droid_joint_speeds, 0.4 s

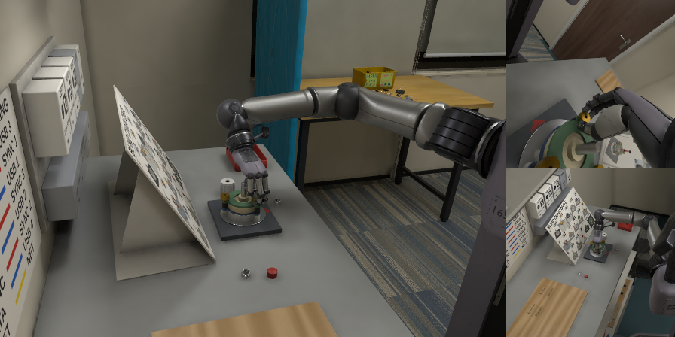R joints 118 88 58 76 -44 -90 -95, 393 -408 73, 1 12 -99, 14 98 12, 12, tips 12 27 104, 20 52 105, 5 51 105, -9 34 54. Torso joints 657. Base. Camera 872 263 546, -51 -74 -43, -83 56 4

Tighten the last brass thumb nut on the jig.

[-0.02, 0.81, 0.36, 1.04, -1.01, 1.02, 1.96, 1.00, 0.002, 0.010, -0.004, 0.000, -0.009, -0.003, 0.000, -0.006, -0.002, 0.000, 0.000, -0.004, 0.000, 0.000, 0.000, 0.000]
